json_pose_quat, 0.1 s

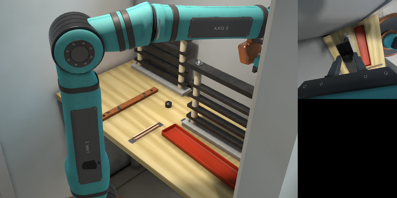R 540 -254 299, 0 0 -100, -99 16 0, 38. Camera -393 -704 945, 57 59 -57, 72 -69 0
{"arm": {"position": [0.540, -0.254, 0.299], "rotation": [0.001, -0.647, 0.763, -0.001], "gripper": 0.038}}

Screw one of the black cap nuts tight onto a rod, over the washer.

{"arm": {"position": [0.540, -0.254, 0.300], "rotation": [0.001, -0.839, 0.544, 0.000]}}
